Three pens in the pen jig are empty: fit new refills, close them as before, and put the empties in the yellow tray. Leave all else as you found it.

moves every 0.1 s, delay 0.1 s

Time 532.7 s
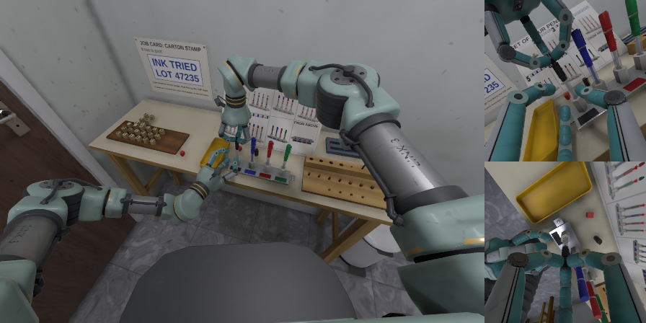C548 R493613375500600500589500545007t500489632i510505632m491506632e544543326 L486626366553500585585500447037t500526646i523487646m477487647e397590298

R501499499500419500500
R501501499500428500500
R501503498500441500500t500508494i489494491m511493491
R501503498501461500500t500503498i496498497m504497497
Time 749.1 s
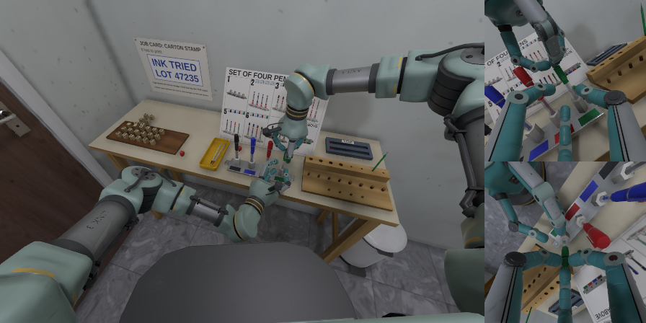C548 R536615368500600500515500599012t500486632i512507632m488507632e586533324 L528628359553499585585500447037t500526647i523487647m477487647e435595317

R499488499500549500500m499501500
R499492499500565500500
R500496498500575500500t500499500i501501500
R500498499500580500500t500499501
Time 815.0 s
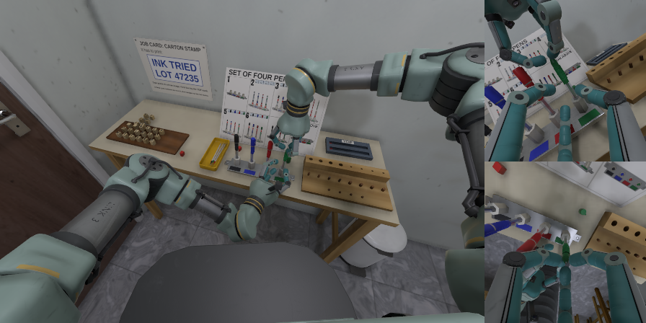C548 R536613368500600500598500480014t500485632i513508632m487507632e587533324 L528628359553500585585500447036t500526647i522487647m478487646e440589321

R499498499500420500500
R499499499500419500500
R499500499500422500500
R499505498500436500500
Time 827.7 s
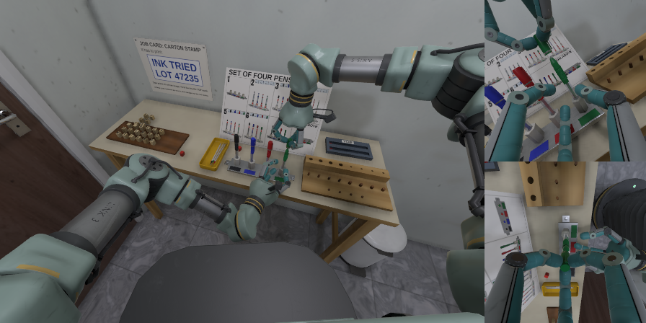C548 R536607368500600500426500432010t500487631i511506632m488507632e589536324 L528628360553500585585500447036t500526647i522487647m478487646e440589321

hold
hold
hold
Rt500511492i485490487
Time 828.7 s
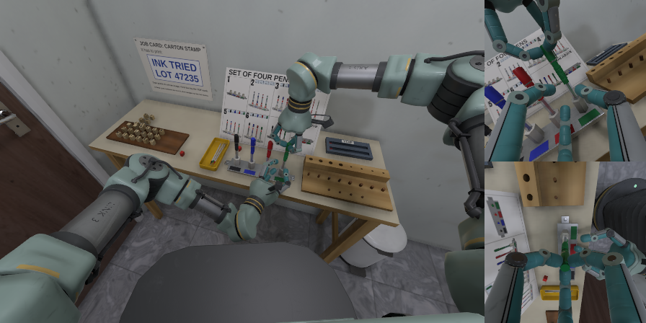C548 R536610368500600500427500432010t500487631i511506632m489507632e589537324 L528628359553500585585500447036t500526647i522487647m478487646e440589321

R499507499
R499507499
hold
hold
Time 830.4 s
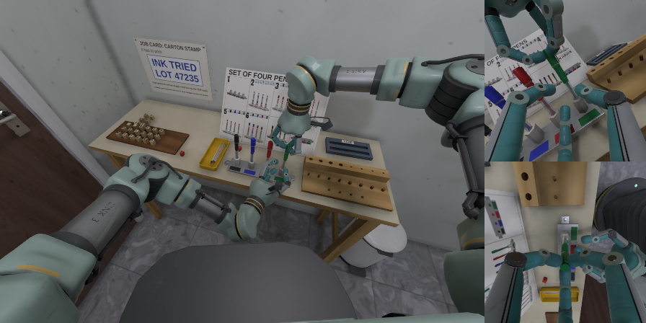C548 R536612368500600500426500432012t500486632i512507632m488507632e589538324 L528628359553500585585500447036t500526647i522487647m478487646e440589321

Rt500497500i502502500m497502500
hold
Rt500498500i503501500
R499496498i502501500 L498498498t500504500i504498500m496498500
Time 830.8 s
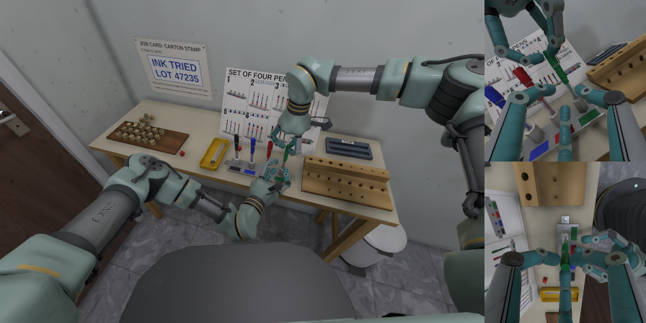C548 R536612368500600500426500432019t500483632i514508632m485509632e589538324 L528628359553500585585500447036t500526647i522487647m478487646e440589321

R499480498t500499501 L492495492t500507500i506496500m494496500
R500462496t500496501i504502501m496502501 L485492486
R506444486t500488501i511506501m489506501 L479489480m497498500
R514438471t500485504i516510507m484509507e520461479 L476487478
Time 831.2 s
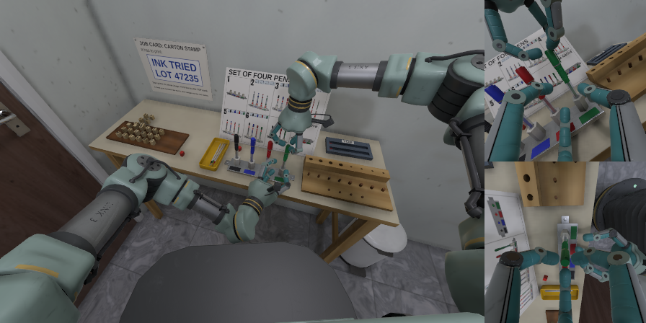C548 R536605368500600500426500432025t500479633i518510633m482510632e590533322 L526627357553500585585500447048t500532647i528484647m472484646e436588321

R524446452t500486506m487508507 L476488478
R531459439i508505505m492505505 L478489480
R531472439 L485492486
R527481448 L491495492
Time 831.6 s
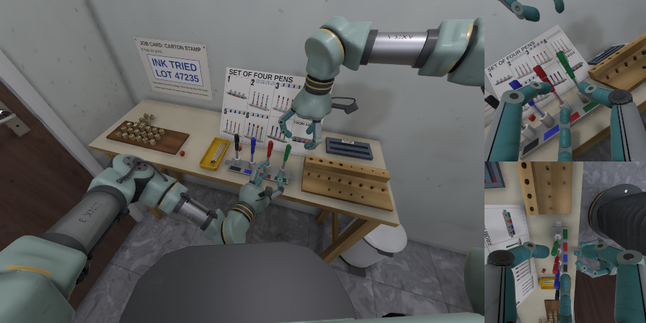C548 R544589354500600501426501432058t500463639i532519639m468519639e603523312 L519623351553500585585500447050t500533647i528483647m472483646e429588320

R517489466
R508494481
R502497492
Rt500499501 L499499499
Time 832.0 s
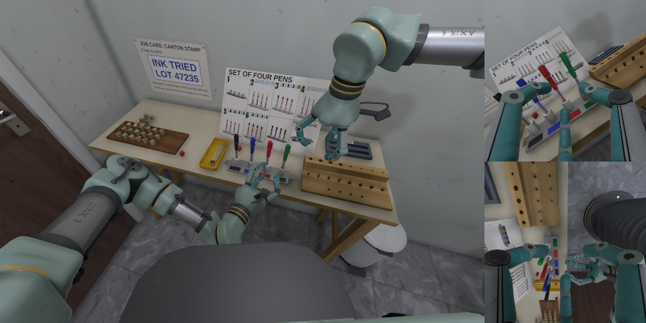C548 R549586344500600500427500432059t500463639i532519640m467519639e608522307 L517622350553500585585500447050t500533647i528483647m472483646e428588320

hold
hold
hold
hold
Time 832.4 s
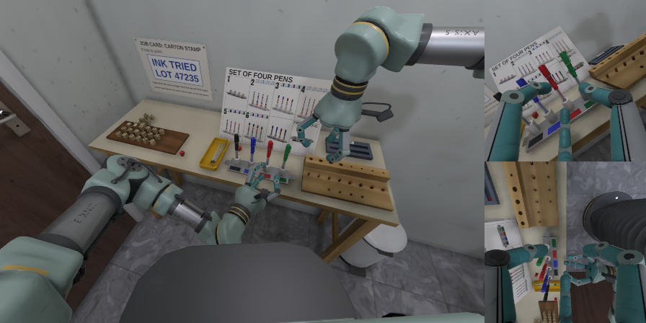C548 R549586343500600500427500432060t500462640i532519640m467519639e609522306 L518623350553500585585500447050t500533647i528483647m472483646e428589320

hold
hold
hold
hold
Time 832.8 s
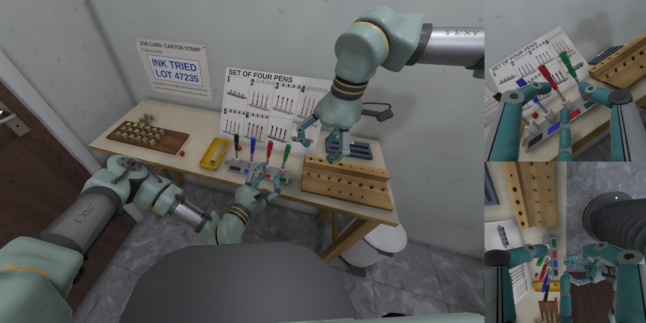C548 R549586343500600500426500432060t500462640i532519640m467519639e609522307 L517623350553500585585500447050t500533647i528483647m472483646e428589320

hold
hold
hold
hold
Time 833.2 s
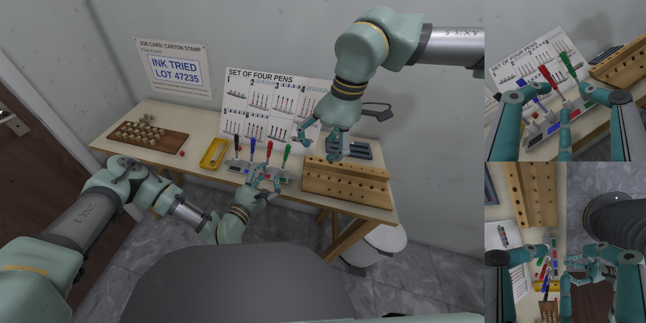C548 R549586343500600500426500432060t500462640i532519640m467519639e609522306 L518623350553500585585500447050t500533647i528483647m472483646e428589320

done
